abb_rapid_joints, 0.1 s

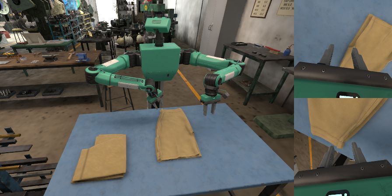R joints 92 40 -101 122 100 -61 50, 430 -57 932, -16 37 -92, 43 -81 -40, 44. L joints 89 42 -84 98 -99 91 69, 644 213 1003, 17 3 -98, 23 -97 1, 46. Torso joints 619. Base. Camera 1305 -236 1564, -84 9 -54, 11 99 -1
T_ROB_R: MoveAbsJ [92.0,40.0,-101.3,121.8,99.9,-61.1,49.9], vmax, fine, tool0;
T_ROB_R: g_MoveTo 44.3;
T_ROB_L: MoveAbsJ [89.4,41.7,-84.4,97.8,-99.1,91.1,68.8], vmax, fine, tool0;
T_ROB_L: g_MoveTo 46.3;
Set_torso [618.6];
Set_base [0.0,0.0,0.0];

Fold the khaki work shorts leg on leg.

T_ROB_R: MoveAbsJ [91.6,39.1,-100.3,116.6,101.8,-64.2,38.7], vmax, fine, tool0;
T_ROB_L: MoveAbsJ [89.1,41.5,-84.1,97.1,-98.2,89.8,57.9], vmax, fine, tool0;
